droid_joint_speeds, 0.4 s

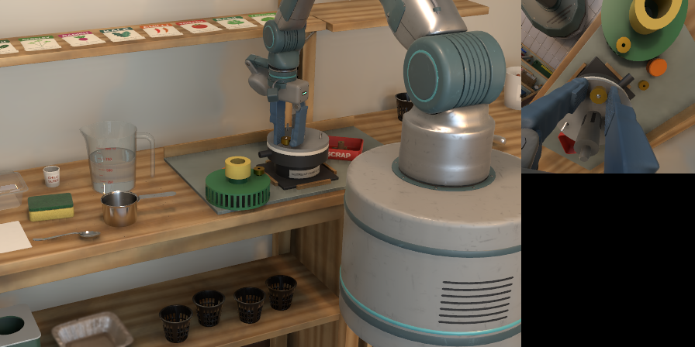R joints -17 56 89 0 35 61, 614 176 115, 0 0 -100, 70 72 0, 33. Torso joints 326. Base. Camera -1252 515 867, 90 -14 -41, -15 -99 2

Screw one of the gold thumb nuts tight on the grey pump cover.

[-0.02, -0.03, 0.08, -0.02, -0.04, -1.64, 0.68, 0.000, 0.000, 0.000, 0.000]
